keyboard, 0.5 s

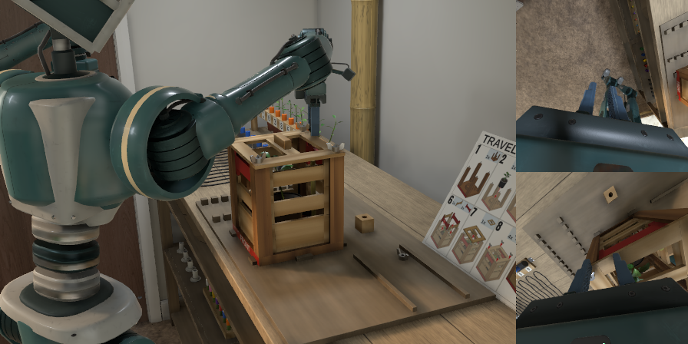R 121 370 1362, -1 100 0, 3 0 -100, 39. L -470 310 1442, 0 100 -1, 94 0 -34, 22. Base. Camera 638, -1 33 94, 100 4 0

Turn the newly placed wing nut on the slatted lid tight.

R> a37 r1 s9 q1 x1
